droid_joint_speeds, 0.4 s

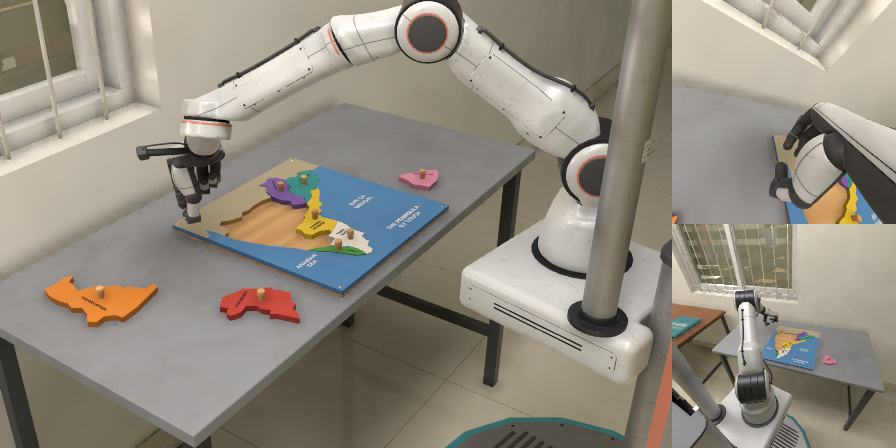R joints -37 46 75 -62 55 76, 726 364 83, 4 1 -100, 91 -40 3, 14, tips 24 42 155, 25 91 156, 8 62 105, -14 57 94, -30 55 85. Torso joints 471. Base. Camera -514 1162 870, 62 -61 -49, -70 -71 -1

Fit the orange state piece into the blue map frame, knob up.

[-0.17, 0.08, -0.11, 0.17, -0.37, 0.17, 0.90, 0.000, 0.000, 0.000, 0.000, 0.000, 0.000, 0.000, 0.000, 0.000, 0.000, 0.000, 0.000, 0.000, 0.000, 0.000, 0.000, 0.000, 0.000, 0.000]
